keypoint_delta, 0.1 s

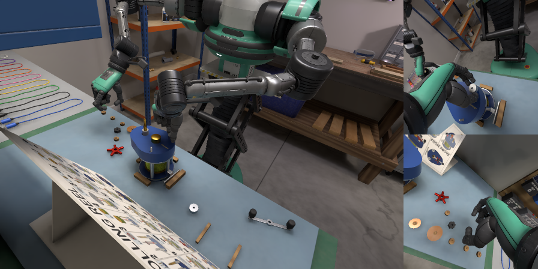R -280 412 642, 0 100 0, -57 0 -82, 18, tips 17 24 106, 17 70 108, 7 43 74, -10 41 66, -21 39 59. L -41 374 481, 0 100 3, 18 3 -98, 26, tips 15 -27 124, 24 -68 125, 6 -67 125, -10 -41 64, -22 -39 58. Base. Camera 525, 8 60 79, 99 -12 0

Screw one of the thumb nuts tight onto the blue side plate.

R500500500503500504497500496t500500500m500500499r500500500l500500499 L500487500500501495499501504t500501500i500500500m500500500r500500501l500500501 B500500500
